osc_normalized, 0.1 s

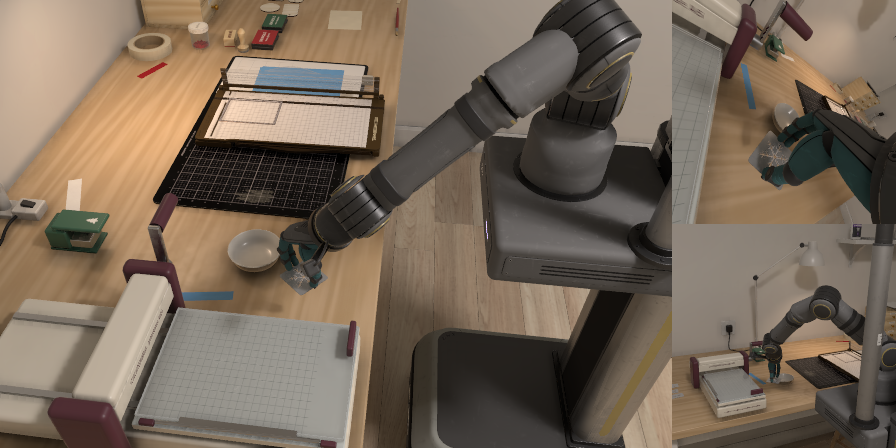R 457 219 86, 0 2 -100, 77 -64 -1, 40, tips 12 12 105, 18 64 105, 4 66 105. Camera 326 838 770, 9 -73 -68, -99 -13 0

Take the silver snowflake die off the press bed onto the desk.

[-0.020, -0.054, -0.085, -0.001, 0.007, -0.063, 0.36, 0.000, 0.000, 0.000, 0.000, 0.000, 0.000, 0.000, 0.000, 0.000]
